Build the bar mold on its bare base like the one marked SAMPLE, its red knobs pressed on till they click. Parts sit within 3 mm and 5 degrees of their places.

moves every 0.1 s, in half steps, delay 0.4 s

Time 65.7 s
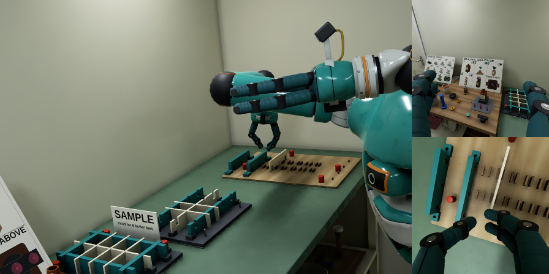C515 R540620668500598522595507470011t500485645i512514646m488514647e509556588 L513532432403507521522508597126t500575645i512426647m488426647e600576371

R524532533499512496500
R511534517
R506530506
R501518501
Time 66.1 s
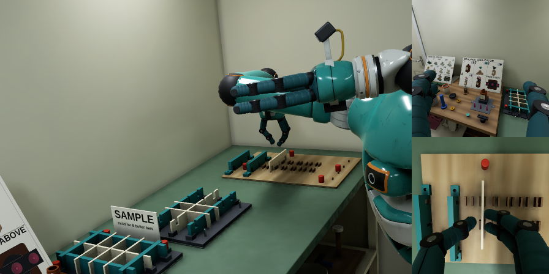C515 R550623680510598518587500451011t500485645i512514646m488514647e515559602 L513532432403507521522508597126t500575645i512426647m488426647e600576371

hold
hold
hold
R500508500
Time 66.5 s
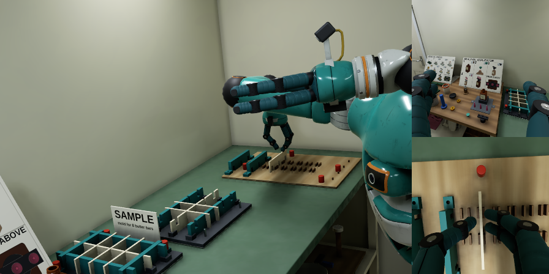C515 R552629682511598517586499449011t500485645i512514646m488514647e517562605 L513532432403507521522508597126t500575645i512426647m488426647e600576371

R501518499
R501522501
R500522500
R500518500
R500514500
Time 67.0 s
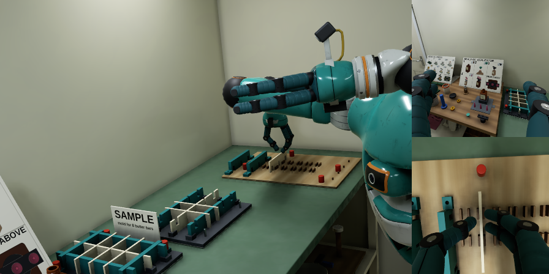C515 R552631682511598517586499449011t500485645i512514646m488514647e517562605 L513532432403507521522508597126t500575645i512426647m488426647e600576371

hold
hold
hold
Rt500504500i500496500m500495500
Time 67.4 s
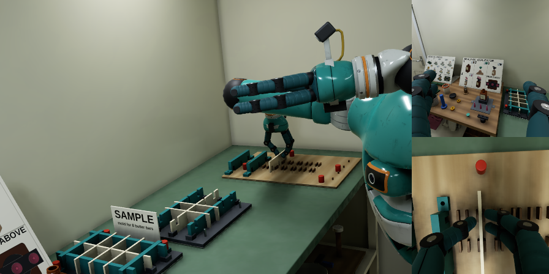C515 R552635683511598517586499449011t500485645i512514646m488514647e517563606 L513532432403507521522508597126t500575645i512426647m488426647e600576371

hold
Ri500496501m500495500
Rt500504500i500495500m500494499
Ri500495500m500494500
Rt500499500i500499499m500499499
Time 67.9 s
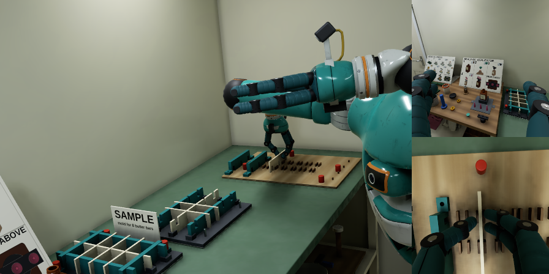C515 R552635683511598517586499449006t500488645i512512646m488511647e517563606 L513532432403507521522508597126t500575645i512426647m488426647e600576371

Rt500509496i500493497m500493497
Rt500518490i500486493m500486493
Rt500524486i500482491m500481490
hold
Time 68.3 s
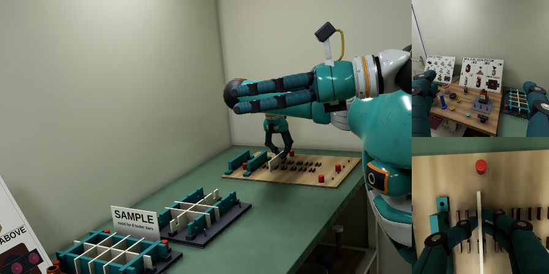C515 R552635683511598517586499449002t500489646i512509647m488508647e517563606 L513532432403507521522508597126t500575645i512426647m488426647e600576371

R500500500501500501500i500482491
hold
hold
R500476500
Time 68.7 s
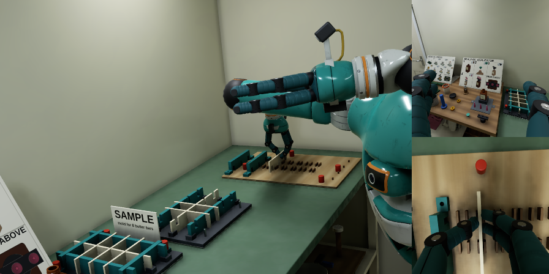C515 R552635683511598517586499449000t500491644i512508646m488507646e517563606 L513532432403507521522508597126t500575645i512426647m488426647e600576371

R499450499
R496426493
R489418483500498500500
R472440463499484499500
